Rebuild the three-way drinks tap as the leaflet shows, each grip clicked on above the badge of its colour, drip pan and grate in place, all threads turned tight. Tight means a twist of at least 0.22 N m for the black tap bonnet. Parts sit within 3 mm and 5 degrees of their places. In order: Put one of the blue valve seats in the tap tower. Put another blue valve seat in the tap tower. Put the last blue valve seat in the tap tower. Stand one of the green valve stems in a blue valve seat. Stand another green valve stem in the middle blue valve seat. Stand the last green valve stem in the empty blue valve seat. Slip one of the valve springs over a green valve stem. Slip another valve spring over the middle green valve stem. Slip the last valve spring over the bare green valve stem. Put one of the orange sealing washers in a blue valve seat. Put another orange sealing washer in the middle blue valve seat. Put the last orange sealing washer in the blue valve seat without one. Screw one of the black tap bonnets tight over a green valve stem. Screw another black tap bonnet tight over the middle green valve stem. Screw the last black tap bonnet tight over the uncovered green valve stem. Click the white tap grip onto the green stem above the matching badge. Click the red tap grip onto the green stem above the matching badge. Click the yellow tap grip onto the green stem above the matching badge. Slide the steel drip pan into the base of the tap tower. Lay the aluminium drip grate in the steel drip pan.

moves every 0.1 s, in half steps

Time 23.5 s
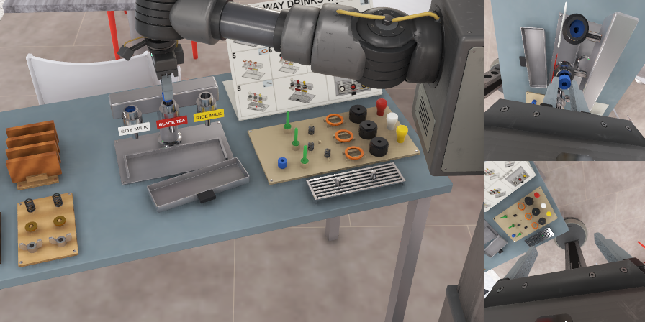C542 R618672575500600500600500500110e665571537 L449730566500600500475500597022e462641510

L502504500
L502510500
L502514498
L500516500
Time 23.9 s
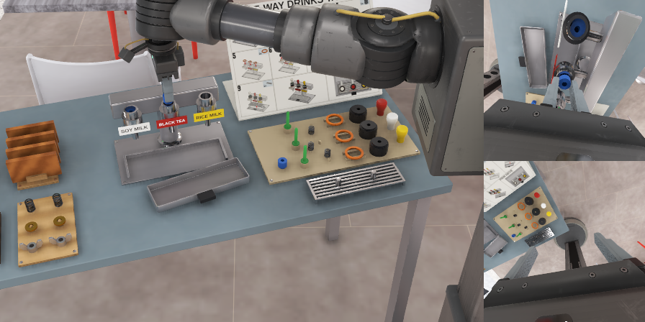C542 R618672575500600500600500500110e665571537 L450732566500600500475500597022e462642510

L500518500
L500516500
hold
L502502498
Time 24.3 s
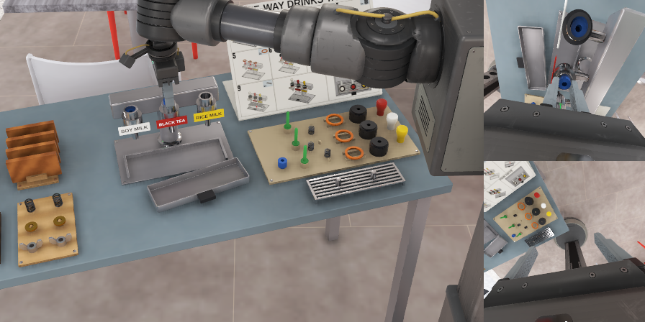C542 R618672575500600500600500500110e665571537 L450735566500600500475500597022e462643511

hold
hold
hold
hold
L500500500500500500510
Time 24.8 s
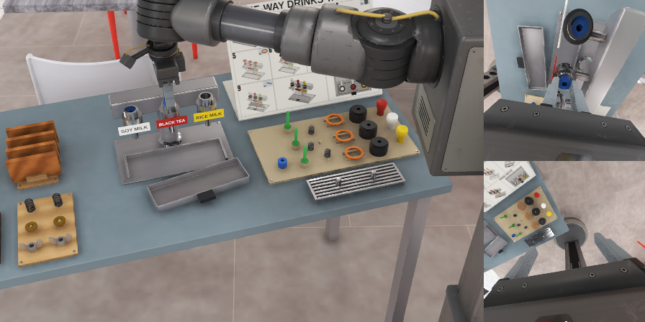C542 R618672575500600500600500500110e665571537 L450735566500600500475500597022e462643510

hold
hold
hold
L508492501
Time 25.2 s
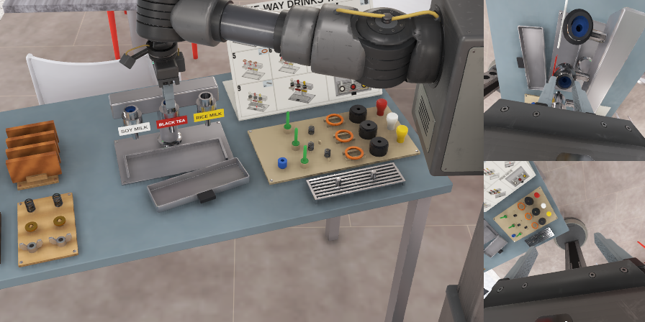C542 R618672575500600500600500500110e665571537 L450735566500600500475500597032e462643510

L523482505
L549480511
L581488515e507486511
L598498518
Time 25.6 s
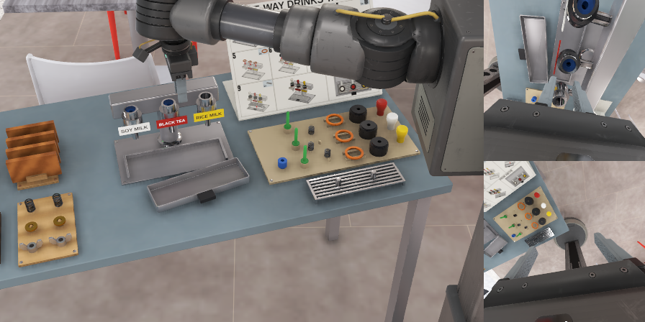C542 R618672575500600500600500500110e665571537 L460732568500600500474499597032e462641511

L606502519
L603508515
L604518509
L594534495500500498503
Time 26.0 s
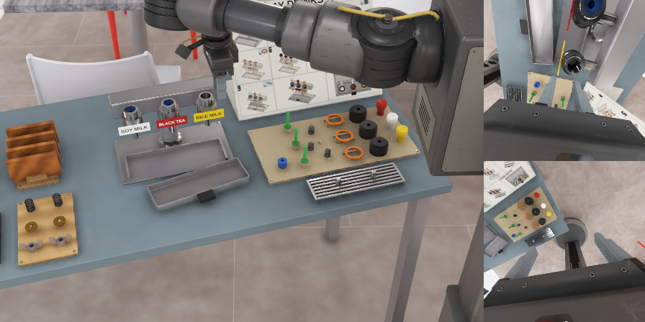C542 R618672575500600500600500500110e665571537 L483734571499600500475500597032e465641518

L584550480
L577562469500500498505
L574568464e516526531
L572568466500500500507
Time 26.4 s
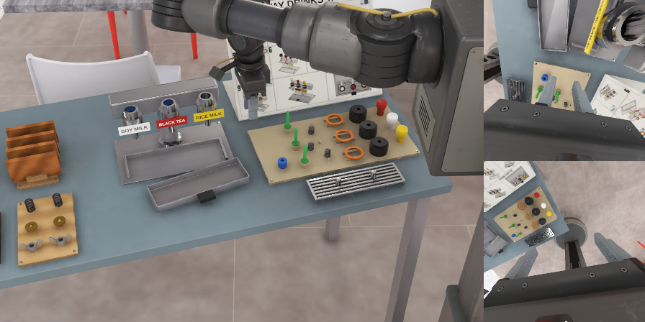C542 R618672575500600500600500500110e665571537 L500747565500600500474500597032e468647524

L572568466
L567568467500500498507
L561570470
L544564478
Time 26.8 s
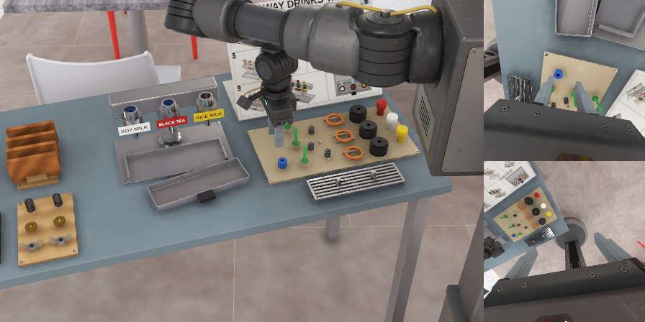C542 R618672575500600500600500500110e665571537 L514762559500600500474500597040e473656531

L524552487
L509534495
hold
L498502500
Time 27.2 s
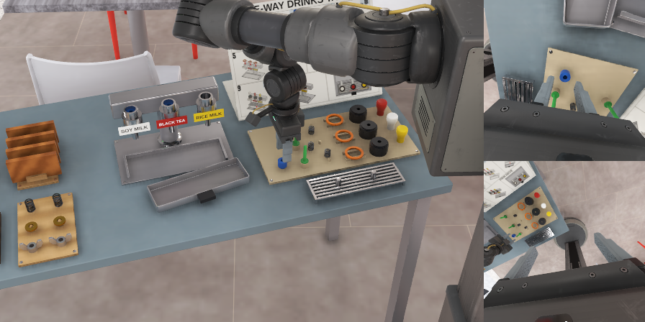C542 R618672575500600500600500500110e665571537 L518770557500600500474500597040e476661533

hold
hold
hold
L500514500
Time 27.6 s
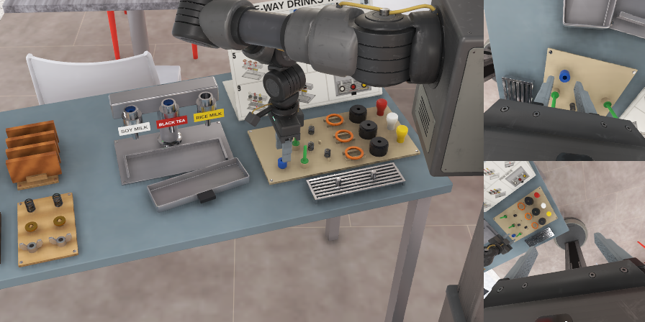C542 R618672575500600500600500500110e665571537 L517770557500600500474500597040e476661533

L500528500
L500532500
L498528500
L500516502
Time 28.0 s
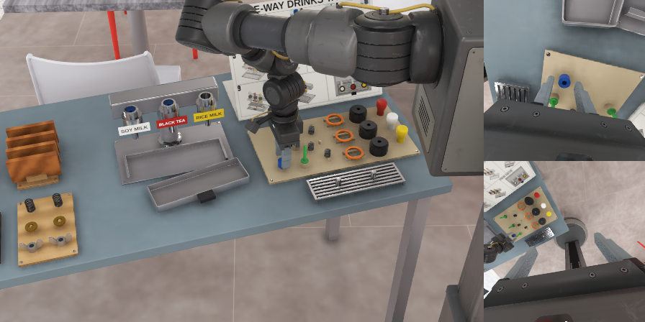C542 R618672575500600500600500500110e665571537 L517776557500600500474500597040e477665534

hold
hold
L500498498500500500477
hold
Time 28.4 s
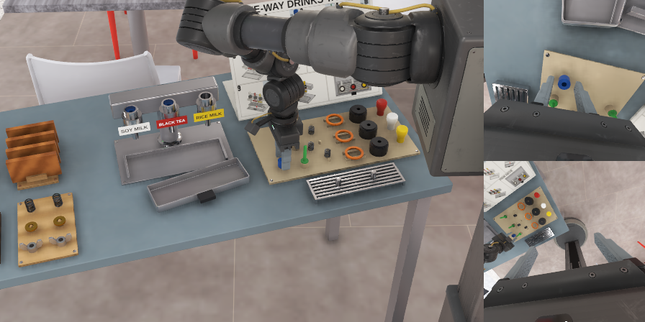C542 R618672575500600500600500500110e665571537 L517777557500600500474500597039e477665534

hold
hold
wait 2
L502500500500500500493
L502500500500500500504
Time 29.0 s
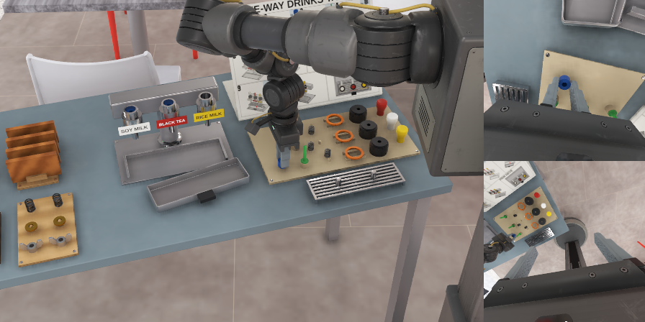C542 R618672575500600500600500500110e665571537 L517777557500600500474500597022e477665534

L500500500
hold
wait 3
L500478500e496480501
L493452503
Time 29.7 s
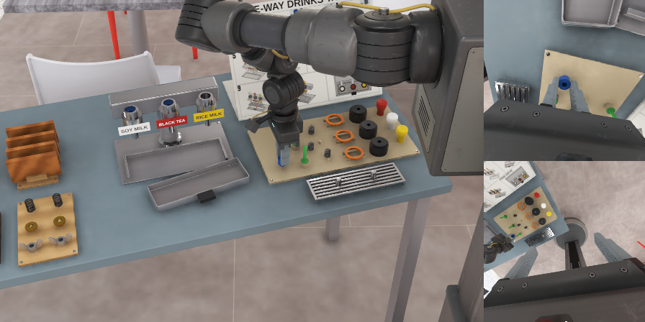C542 R618672575500600500600500500110e665571537 L517774557501600501474500597022e477664534

L476432511
L461424519
L450420523
L442420526
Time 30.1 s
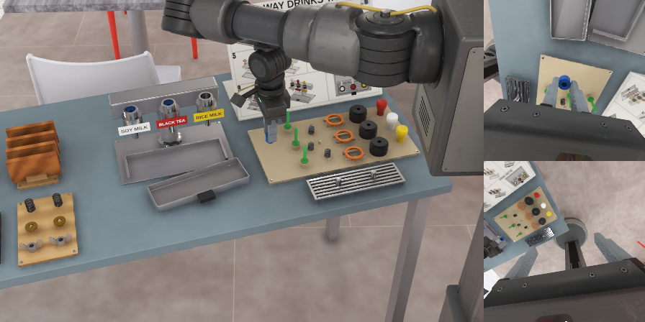C542 R618672575500600500600500500110e665571537 L508757561501600501474499597022e471654528

L439420528
L439422528
Re498500500 L439420528e487458476
L439420528
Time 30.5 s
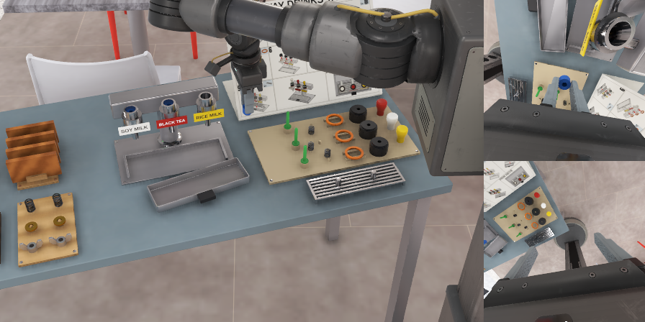C542 R618672575500600500600500500110e665571537 L494739568501600501475500597022e467645521

L436424527
L430434522
L421456513
L416480506
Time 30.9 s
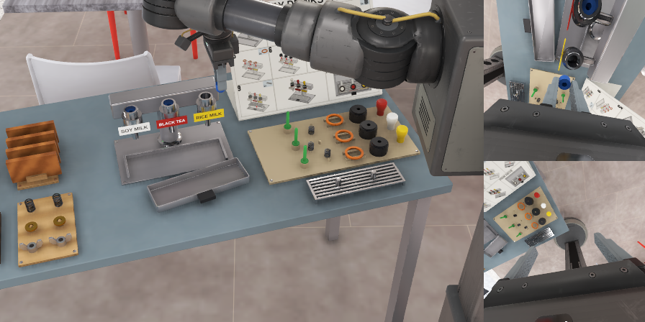C542 R618672575500600500600500500110e665571537 L478727571501600500474500597022e465639516

L437504503
L464518501
L484516500
hold
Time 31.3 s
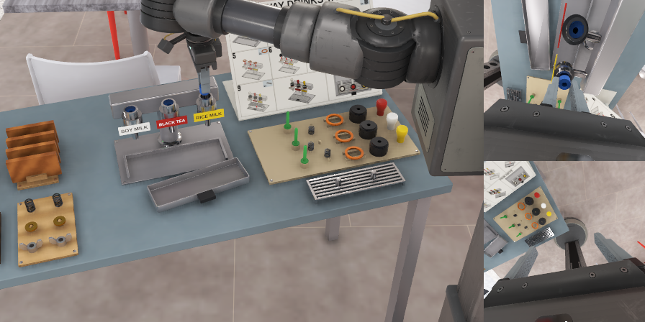C542 R618672575500600500600500500110e665571537 L471730572501600500474500597022e464641515

hold
hold
hold
hold
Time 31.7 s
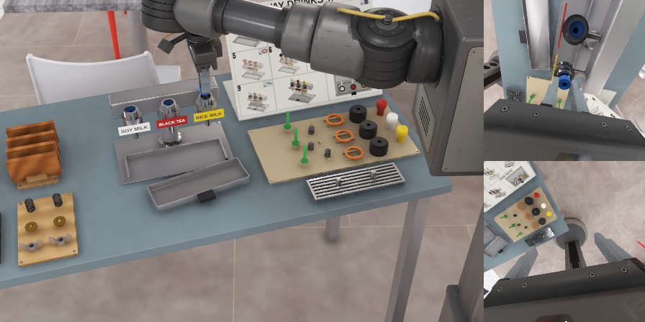C542 R618672575500600500600500500110e665571537 L471730572500600500474500597022e464641515

L502506500
L502510500
L502514500
L500518500
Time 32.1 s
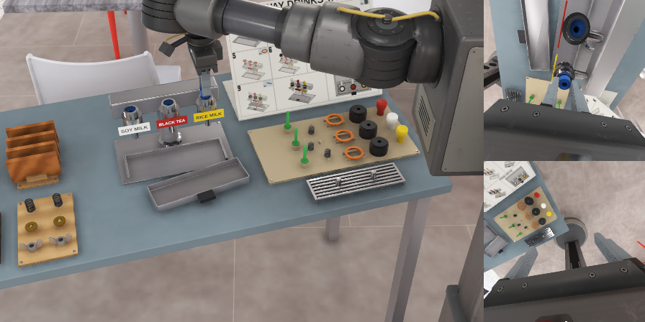C542 R618672575500600500600500500110e665571537 L471732572500600500474500597022e464641515

L500518500
L500516498
L500510498
hold
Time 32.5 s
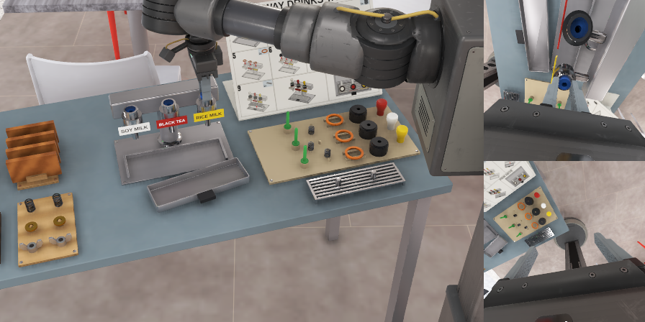C542 R618672575500600500600500500110e665571537 L471735571500600500474500597022e464643516

L502500500
hold
L502500500500500500510
L500500500
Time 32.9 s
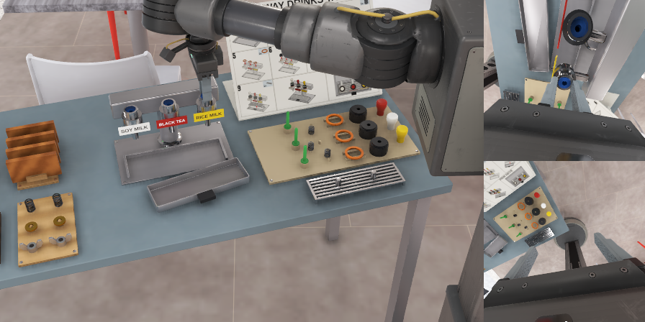C542 R618672575500600500600500500110e665571537 L471735572500600500474500597032e464643516

hold
hold
L502498500
L516488500e502486502
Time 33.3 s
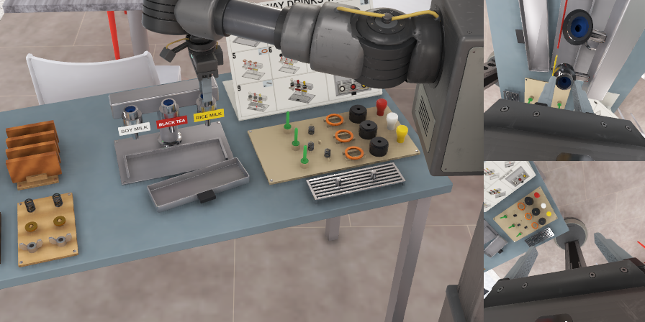C542 R618672575500600500600500500110e665571537 L472735571500600500474500597032e464643516

L536480503e503482507
L565492509e513494524
L589510517500500500497
L595528528
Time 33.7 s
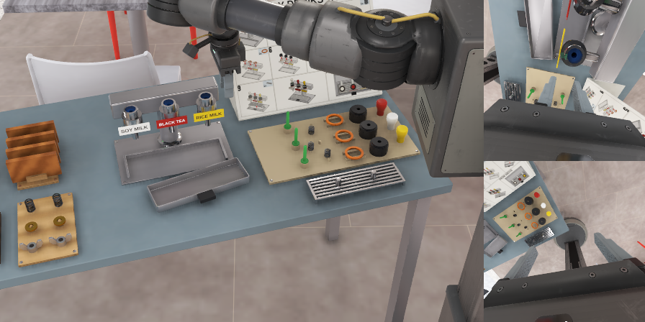C542 R618672575500600500600500500110e665572536 L487735574500600501474499597032e466641520

L592540537
L587548543
L585550542500500500495
L583550540
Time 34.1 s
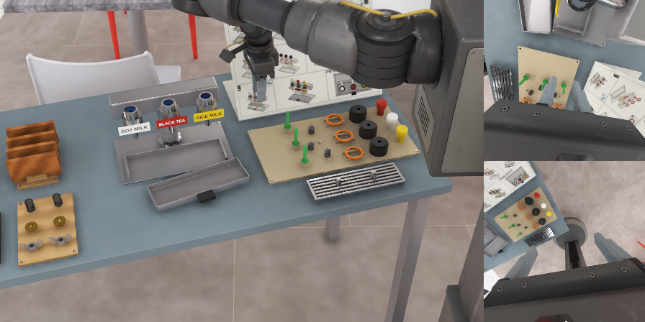C542 R618672575500600500600500500110e665572536 L505745583500600500474500597027e476646536

L583548540502500500496
L578552537e562530563
L566556534
L541552522
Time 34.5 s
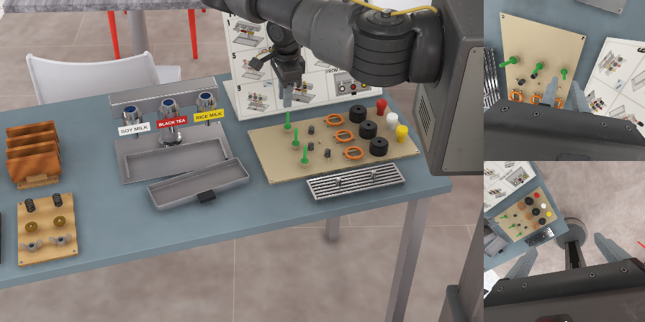C542 R618672575500600500600500500110e665571537 L521757591500600500474500597026e489653549

L517542508
L504522503
L500506500
hold
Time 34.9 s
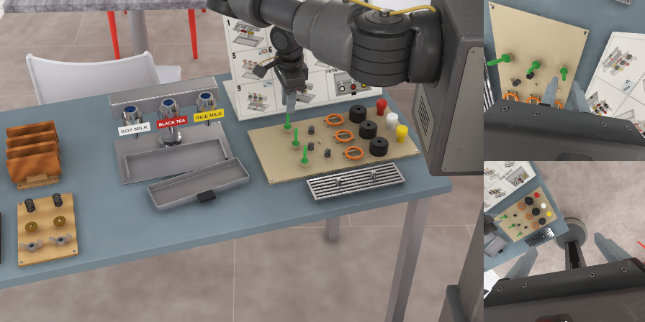C542 R618672575500600500600500500110e665571537 L522762592500600501474499597026e492657551

hold
L500518500
L500538500
L500544498
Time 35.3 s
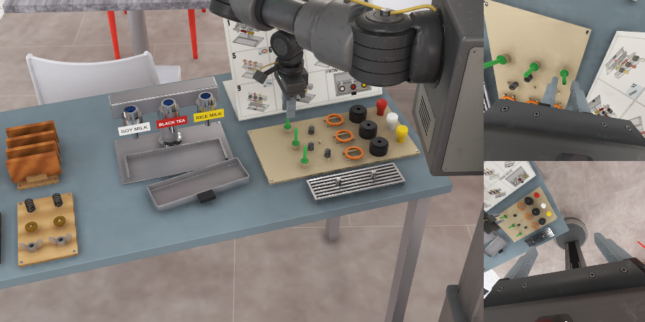C542 R618672575500600500600500500110e665571537 L522767592500600501474499597026e493659552

L498536500
L500520500
hold
hold
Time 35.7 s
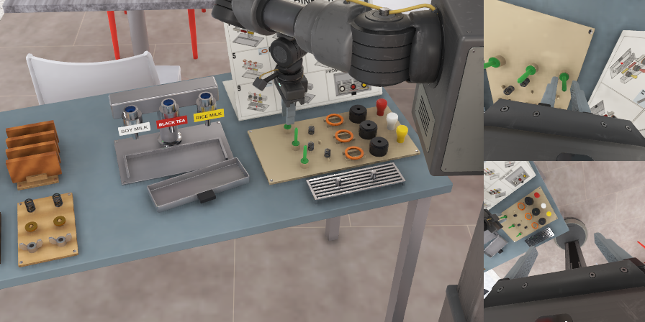C542 R618672575500600500600500500110e665571537 L522771591500600501474499597026e494663552

L500500500500500500474
hold
hold
hold
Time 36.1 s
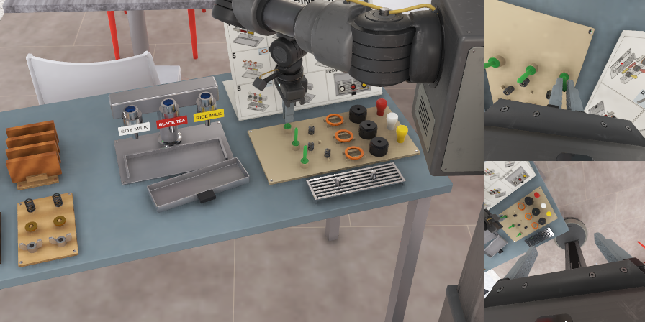C542 R618672575500600500600500500110e665571537 L522771592500600501474500597007e494663552

hold
hold
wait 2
L500474500
L496448497
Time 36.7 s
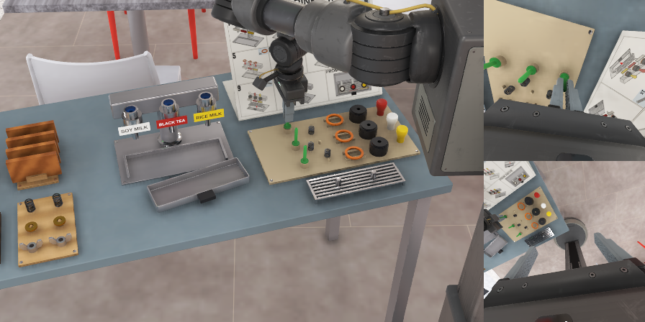C542 R618672575500600500600500500110e665571537 L522769592500600501474499597006e494662552

L481430491
L462424482e458446472
L445422476e451446463
L433426472e446450450
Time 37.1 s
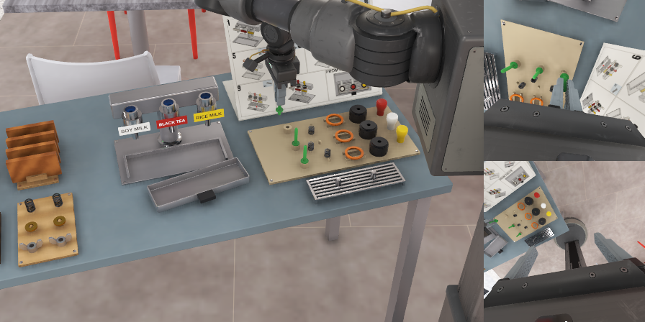C542 R618672575500600500600500500110e665571537 L514753588500600501474499597006e485651546

L428426470e445454444
L428426470e448454442
L430426470
L432426470
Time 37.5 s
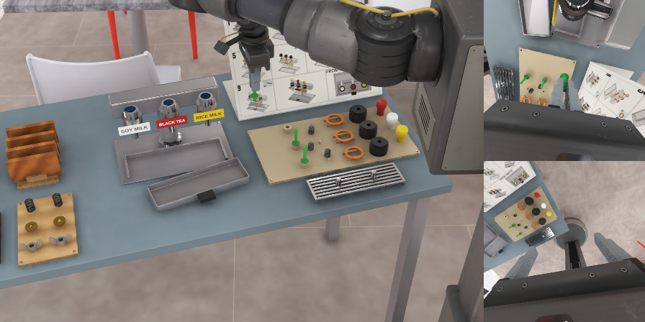C542 R618672575500600500600500500110e665571537 L499736582500600501474499597006e474641532

L430430470
L423434471
L413450472
L405466470e477486448
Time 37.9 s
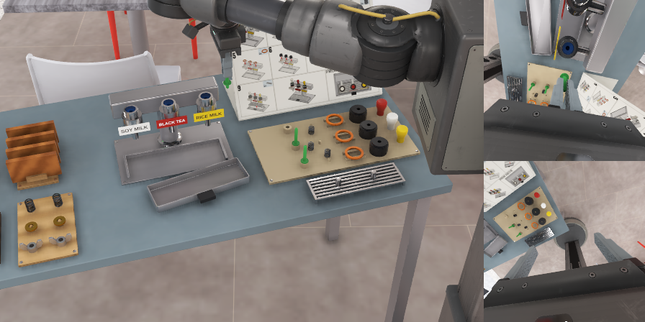C542 R618672575500600500600500500110e665571537 L482723575500600501474499597006e466637519

L399484470e482486455
L399494472
L399500472
L397502471
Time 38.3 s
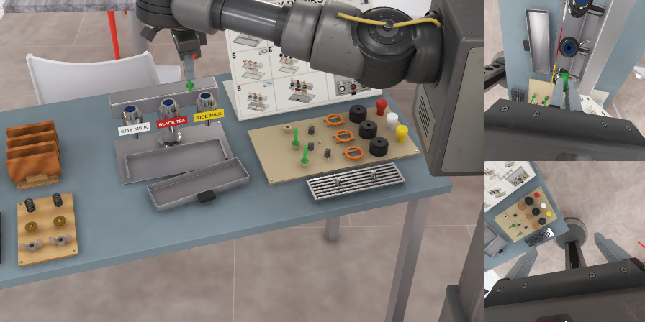C542 R618672575500600500600500500110e665571537 L460721569501600501474500597006e463636510

L395500471
L397500473
L401502474
L409502475
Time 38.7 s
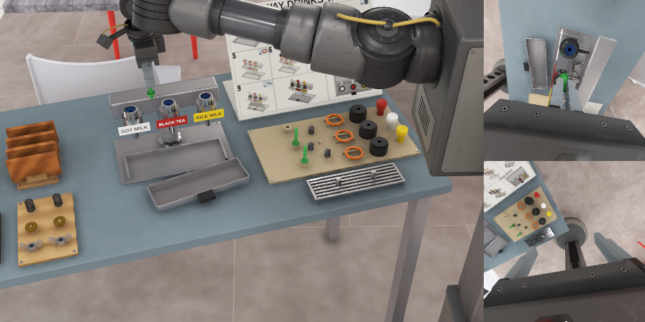C542 R618672575500600500600500500110e665571537 L438721563501600501474500597006e462637509

L432512482
L461520490
L484516498
hold
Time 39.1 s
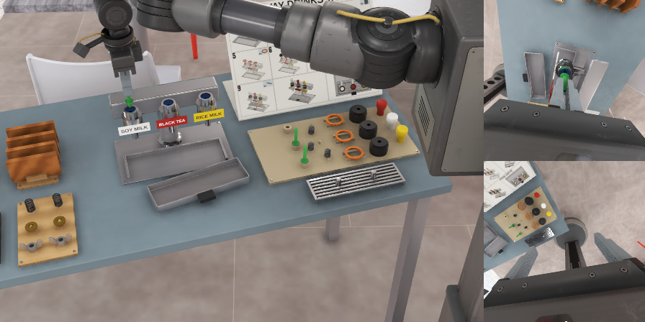C542 R618672575500600500600500500110e665571537 L428724560500600500474500597006e463639512

hold
L500498500
hold
hold
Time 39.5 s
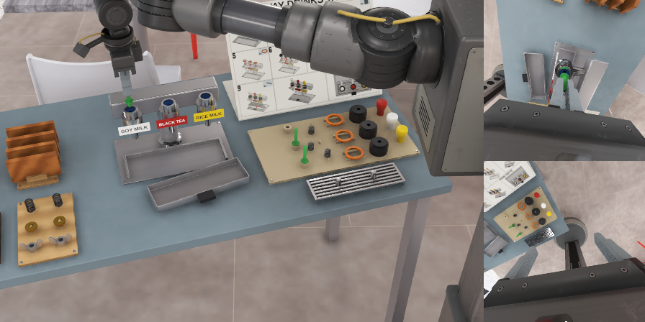C542 R618672575500600500600500500110e665571537 L428724560500600501474499597006e463639513

L500508500
L500516498
L500520498
L502522500
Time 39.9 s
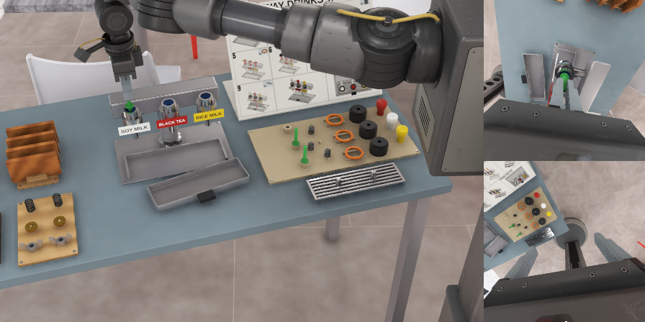C542 R618672575500600500600500500110e665571537 L428727560500600500474500597006e463640513

L502522500
L500520500
L500514500
hold
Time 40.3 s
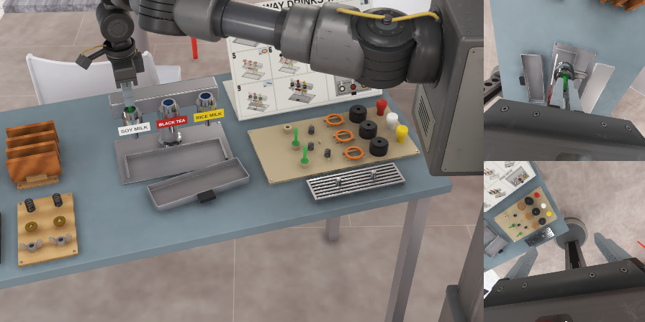C542 R618672575500600500600500500110e665571537 L428731560500600501474499597006e463642513

hold
L500498498500500500515
hold
L502500500
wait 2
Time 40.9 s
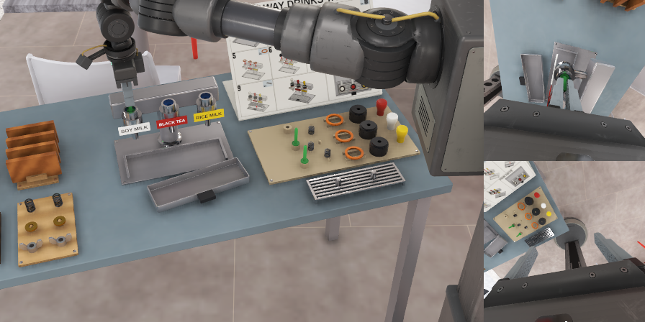C542 R618672575500600500600500500110e665571537 L428731560500600501474499597006e463642513

hold
hold
hold
L500496500
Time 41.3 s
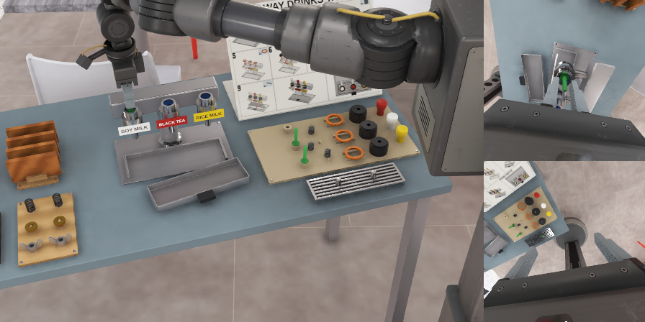C542 R618672575500600500600500500110e665571537 L428731560500600501474500597021e463642513

L500476500
L506456501
L531452506
L561462513
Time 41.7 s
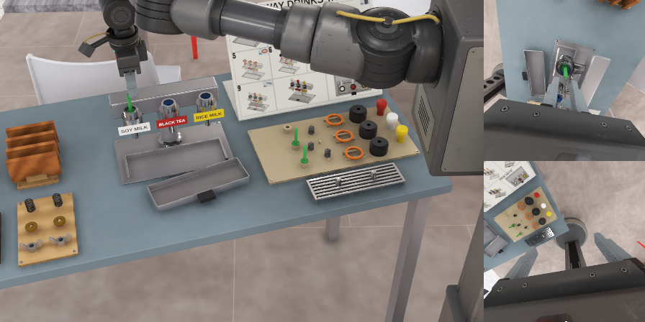C542 R618672575500600500600500500110e665571537 L432723561500600501474499597021e462639511

L586478518
L600494520e496492485
L604502523
L606502523
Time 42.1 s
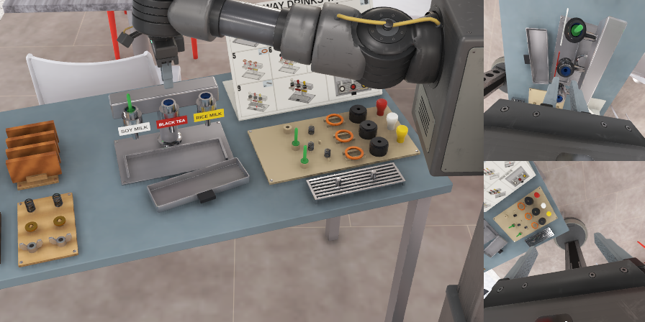C542 R618672575500600500600500500110e665571537 L453721566499600501474499597021e461638507

L606502523
L608502523
L608504521
L606508521e520490545
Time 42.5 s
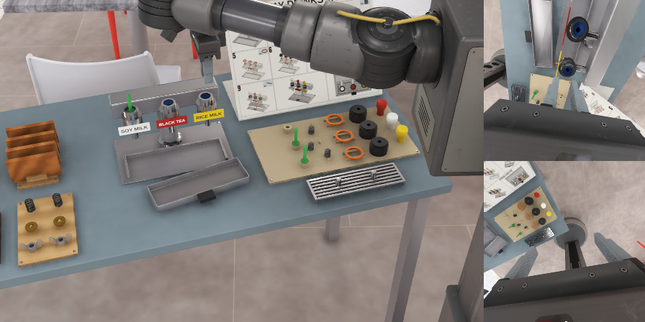C542 R618672575500600500600500500110e665571537 L476722570499600501474499597021e463637513

L602522519e522492547
L599538514500500498503
L594554507
L588562504
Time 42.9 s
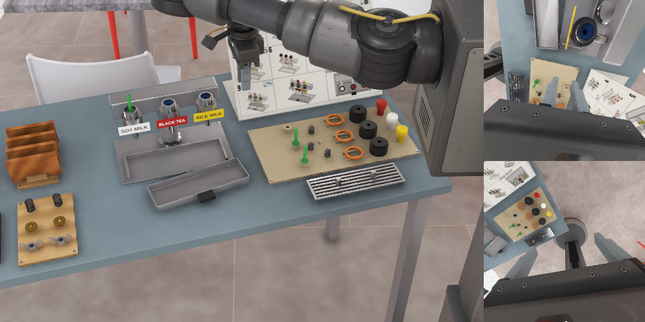C542 R618672575500600500600500500110e665572536 L497731573499600501474499597024e468638523

L582566504
L582568504
L583568502
L583566502e548534561
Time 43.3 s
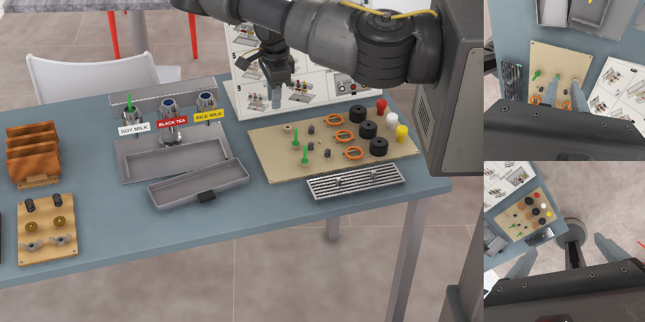C542 R618672575500600500600500500110e665571536 L514746574500600500474500597024e476645536

L576568503
L564568503
L540560502
L518544501
